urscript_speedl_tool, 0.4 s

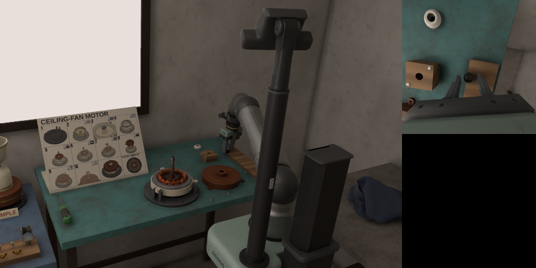R 189 916 1871, -9 99 10, 73 -1 68, 37. Camera 1748, 3 41 91, 100 -6 0

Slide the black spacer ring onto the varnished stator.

speedl(in_tool([0.001, -0.001, 0.007, 0.00, 0.00, 0.00]), a=5)
rq_move(254)
